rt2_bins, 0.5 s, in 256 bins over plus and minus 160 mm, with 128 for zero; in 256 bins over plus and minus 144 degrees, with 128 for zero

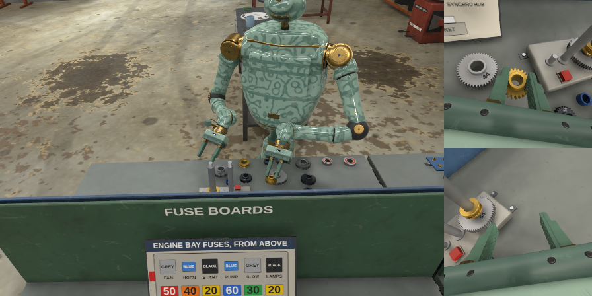R 433 -228 125, 79 -19 -58, -25 -97 -2, 67. L 425 78 104, 81 -6 -58, -7 -100 1, 28. Base. Camera 1419 330 1018, -72 -35 -60, -40 92 -5

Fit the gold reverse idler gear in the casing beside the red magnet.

0 128 128 128 128 128 128 99 152 64 125 128 128 118 255 128 128 128
